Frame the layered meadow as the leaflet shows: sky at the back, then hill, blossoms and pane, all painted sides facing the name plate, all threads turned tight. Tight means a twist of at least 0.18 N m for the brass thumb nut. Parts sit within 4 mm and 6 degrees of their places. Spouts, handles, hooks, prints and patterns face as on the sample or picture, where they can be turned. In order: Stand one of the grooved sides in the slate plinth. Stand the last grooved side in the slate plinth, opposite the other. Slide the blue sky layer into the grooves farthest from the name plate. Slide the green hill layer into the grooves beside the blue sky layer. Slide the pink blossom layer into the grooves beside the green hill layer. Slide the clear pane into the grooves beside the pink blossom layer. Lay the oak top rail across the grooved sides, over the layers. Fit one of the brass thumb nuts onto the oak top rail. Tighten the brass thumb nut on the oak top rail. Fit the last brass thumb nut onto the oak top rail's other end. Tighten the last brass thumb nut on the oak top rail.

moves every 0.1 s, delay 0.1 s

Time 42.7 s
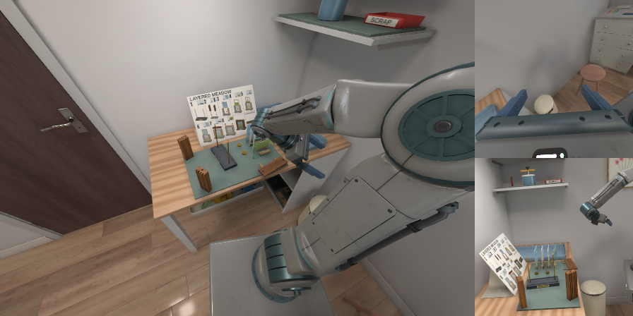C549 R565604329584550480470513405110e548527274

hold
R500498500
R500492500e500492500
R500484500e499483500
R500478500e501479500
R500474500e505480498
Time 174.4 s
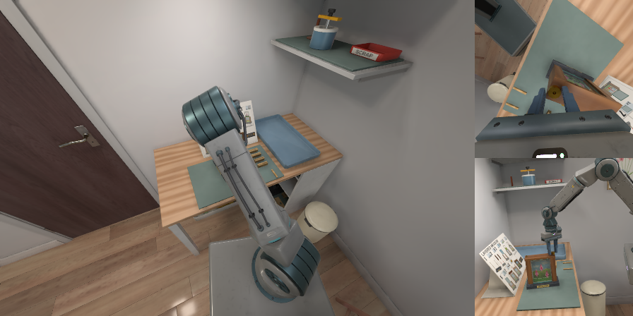C549 R485660385501600499414501552033e483550312

R500500500500500500467
hold
hold
hold
hold
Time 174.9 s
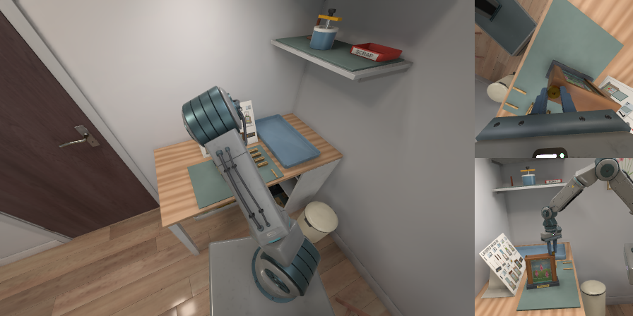C549 R485660385501600499414501551025e483550312

hold
R500501500500523500500
R500501500500545500500
R500501500500552500500
R500501500500553500500e480512495
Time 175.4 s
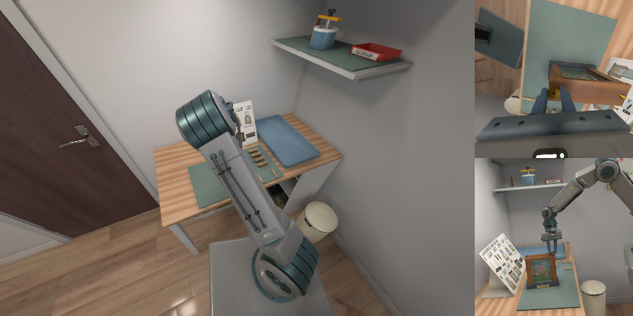C549 R485660385501600499443501582025e480552312

R500501500500554500500
R500501500500554500500
R500501500500553500500
R500501500500553500500e480516496
R500501500500553500500
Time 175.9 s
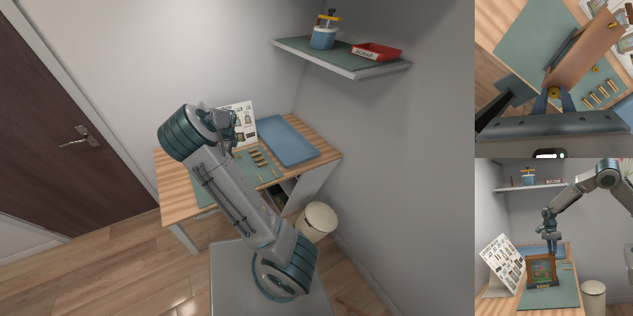C549 R485660385501600499538500592025e470558309

R500501500500553500500
R500501501500553500500
R500501501500553500500e482519498
R500501501500553500500
R500501501500553500500
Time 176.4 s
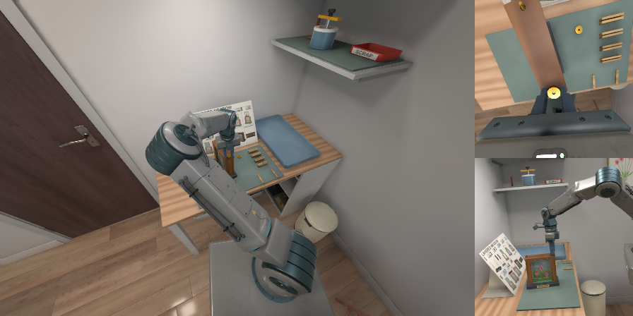C549 R485660385501600499598499518025e461567307

R500501501500553500500
R500501501500553500500
R500501501500553500500e487520499
R500501501500553500500
R500502501500554500500
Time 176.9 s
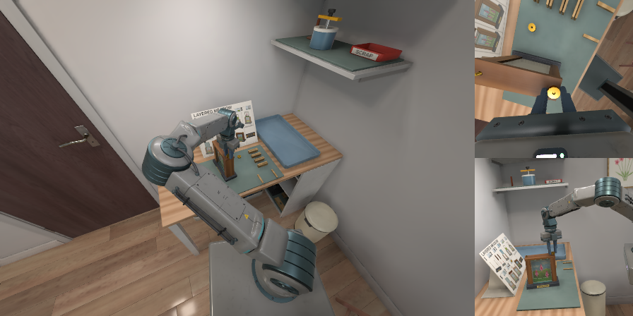C549 R485660385501600499568498427025e454576307

R500502501500554500500
R501503501500553499500e491518500
R501503501500553499500
R501503501500553500500e492519501
R500504500500553500500
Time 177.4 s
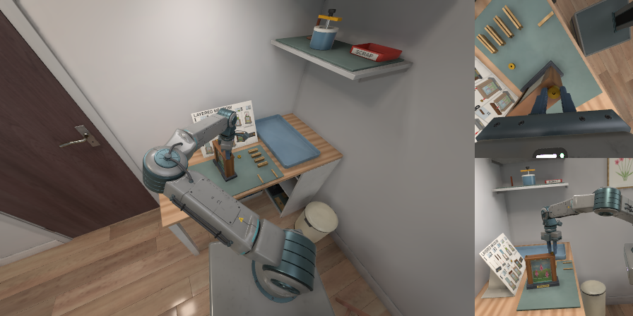C549 R485660386501600499475499403025e449584307

R500504500500553500500
R501504500500553500500
R501505500500553500500e495517502
R501505500500551500500e495517502
R501505500499539500500e497511501
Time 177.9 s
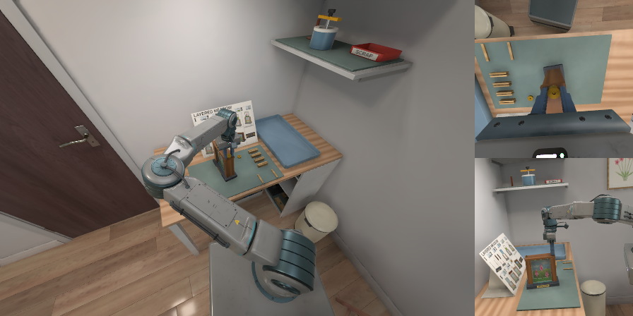C549 R485660386500600499409500459025e446592307

R501504500499525500500e498508501
R501504500500513500500
hold
hold
R500504500499508500500
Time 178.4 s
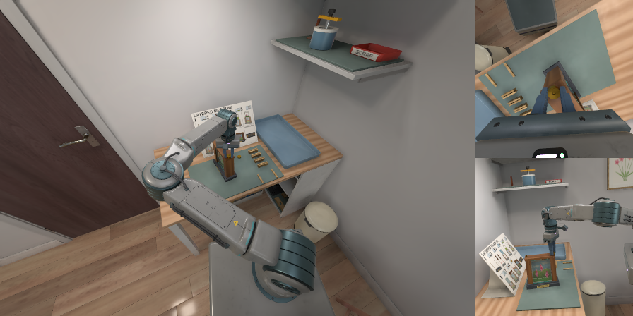C549 R485660386500600500400500499023e445595307

R500504500499513500500
R500504500500510500500
hold
hold
R501502500
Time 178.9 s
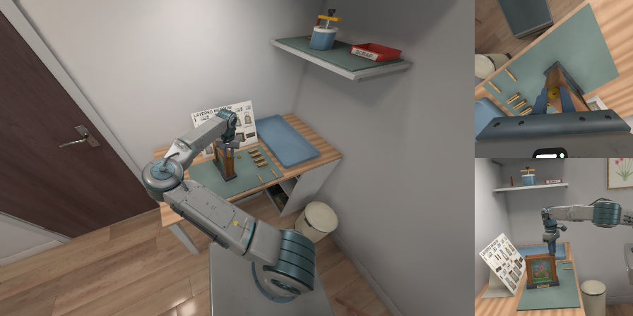C549 R485660386501600500401501511023e445596307

R501500500499501500513
R501499500
hold
hold
R500500500
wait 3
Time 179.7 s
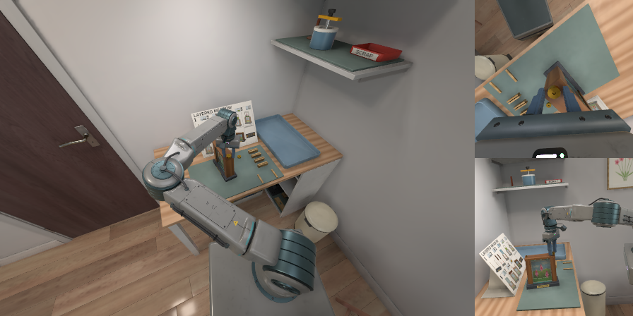C549 R486660385501600499401501512036e445595307

hold
R500501500
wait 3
R500490500500497500500
R501480502500494500500
R504475509500490500500
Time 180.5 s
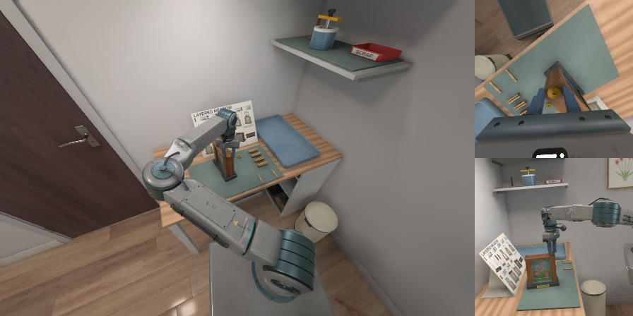C549 R485660385501600499401501512036e446594307

R507479519500486500500
R511493530500484500500
R514507538500483500500e520508535
R515517541500483500500
R514521540500483500500
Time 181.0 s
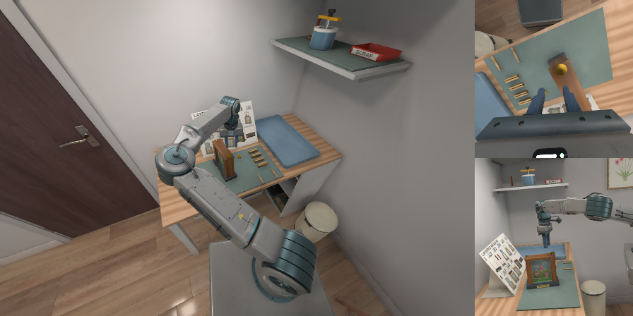C549 R490652398501600499401501485036e453591318

R513524537501483500500
R513528534501483501504
R511534530501483501500
R510538527501483500500
R508542522501483500500
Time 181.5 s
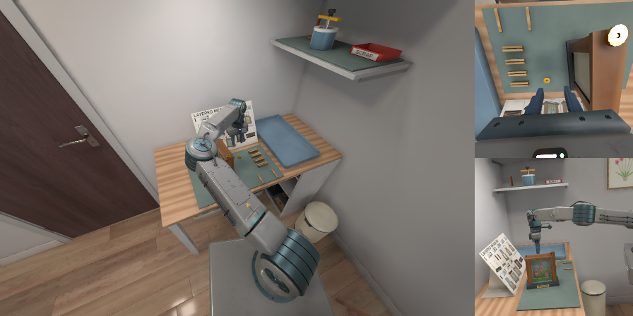C549 R497667417500600498411499454040e466600335

R506545518500484500500
R504546513500485500500e511531511
R503544508501487500500e507528508
R501534503501491500500
R500523501501494500500
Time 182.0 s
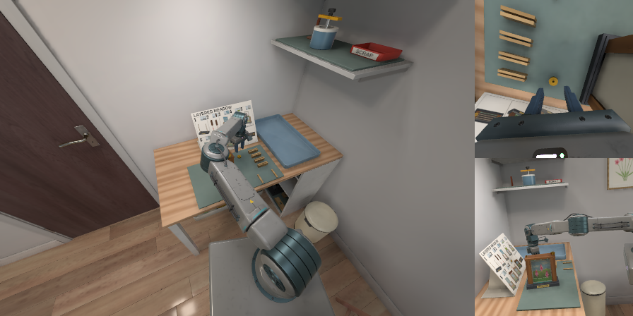C549 R500688425501600498427499432040e474615343

R500512500
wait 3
R500500500
hold
hold
R501509500
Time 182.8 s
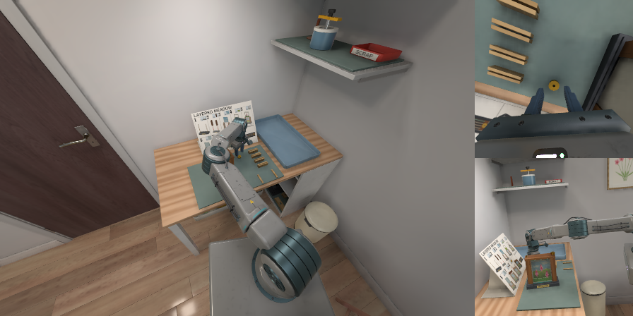C549 R500697426501600499432500427040e474618344

R501519500
R500522500
R499518501
R500510500
R500503500
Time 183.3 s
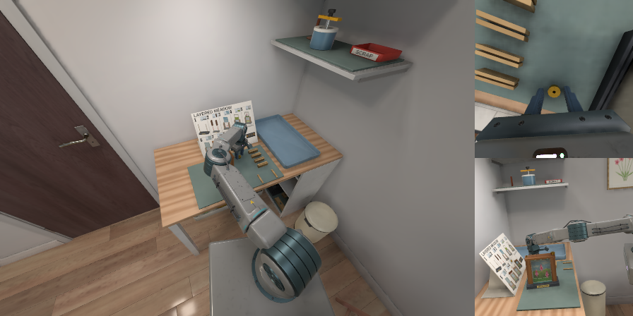C549 R501705426501600499432500427040e476623345

hold
R500500500500500500460
hold
hold
hold
